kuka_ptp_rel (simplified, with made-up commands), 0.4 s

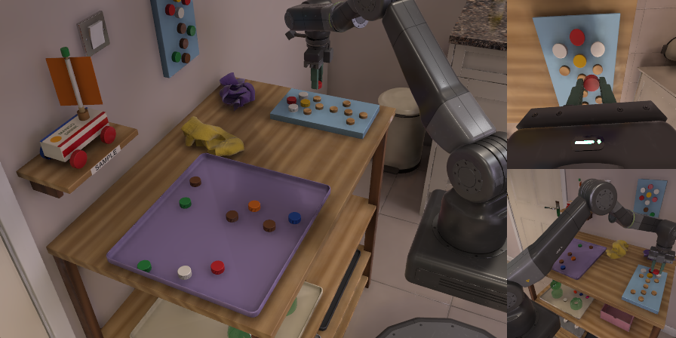R joints 33 60 48 0 72 -36, 594 -420 936, -1 0 -100, 5 -100 0, 29. Torso joints 482. Base. Camera 60 966 1750, 39 -69 -61, -89 -45 -6

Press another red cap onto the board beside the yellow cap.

PTP_REL {A1 0.83, A2 3.18, A3 -2.50, A4 -0.01, A5 -0.70, A6 -0.82}
GRIP(0.2)
